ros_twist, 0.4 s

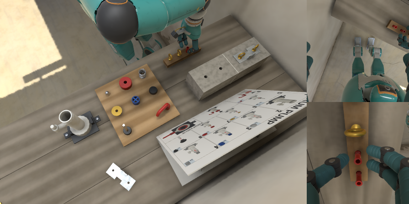R 404 -90 909, 0 1 -100, -93 37 0, 24, tips 0 -21 146, 12 20 147, -12 20 147. L 424 117 1176, 0 0 -100, 0 -100 0, 126, tips 0 75 145, 12 -74 147, -12 -74 147. Camera 601 -567 1568, -23 28 -93, 80 60 -1

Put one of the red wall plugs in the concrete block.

right_twist: {linear: {x: 0.001, y: -0.001, z: -0.018}, angular: {x: 0.00, y: 0.00, z: 0.00}}
right_gripper: {position: 0.024}
right_thumb: {thumb_x: 0.000, thumb_y: 0.000, thumb_z: 0.000}
right_index: {index_x: 0.000, index_y: 0.000, index_z: 0.000}
right_middle: {middle_x: 0.000, middle_y: 0.000, middle_z: 0.000}
left_twist: {linear: {x: 0.000, y: 0.000, z: 0.000}, angular: {x: 0.00, y: 0.00, z: 0.00}}
left_gripper: {position: 0.126}
left_thumb: {thumb_x: 0.000, thumb_y: 0.000, thumb_z: 0.000}
left_index: {index_x: 0.000, index_y: 0.000, index_z: 0.000}
left_middle: {middle_x: 0.000, middle_y: 0.000, middle_z: 0.000}
